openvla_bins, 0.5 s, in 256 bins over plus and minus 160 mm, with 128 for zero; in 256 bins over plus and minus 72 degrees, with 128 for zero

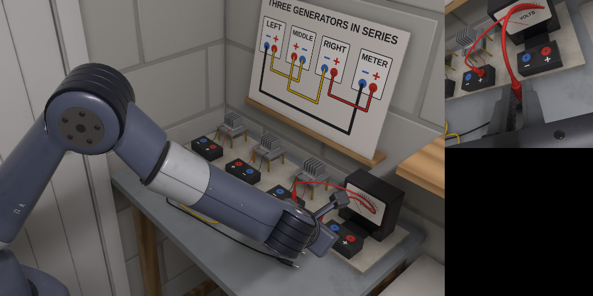R 186 154 888, 39 12 91, 72 57 -39, 11. Camera 760, 0 -83 -56

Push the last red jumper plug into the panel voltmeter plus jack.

190 127 165 129 168 111 1
